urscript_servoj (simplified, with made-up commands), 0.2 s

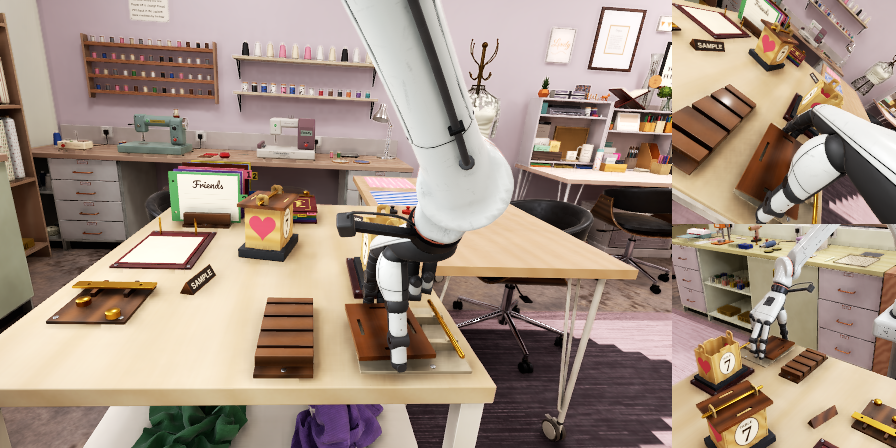R joints 51 26 111 51 40 -113, 512 -345 873, 2 0 -100, 100 4 2, 136, tips 21 -12 176, 34 146 178, 9 146 178, -14 57 91, -30 56 83. Torso joints 505. Base. Camera 14 -219 1194, 95 -8 -31, -6 -100 5
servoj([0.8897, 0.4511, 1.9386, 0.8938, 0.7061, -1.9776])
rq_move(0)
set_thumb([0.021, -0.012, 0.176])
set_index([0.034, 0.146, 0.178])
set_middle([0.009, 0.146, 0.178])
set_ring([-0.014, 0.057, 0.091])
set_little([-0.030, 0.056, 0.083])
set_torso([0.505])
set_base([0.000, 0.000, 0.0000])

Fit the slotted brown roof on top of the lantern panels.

servoj([0.8885, 0.4409, 1.9375, 0.8791, 0.7116, -1.9617])
rq_move(28)
set_thumb([0.022, 0.008, 0.181])
set_index([0.033, 0.134, 0.181])
set_middle([0.009, 0.138, 0.179])
set_ring([-0.014, 0.057, 0.087])
set_little([-0.029, 0.057, 0.079])
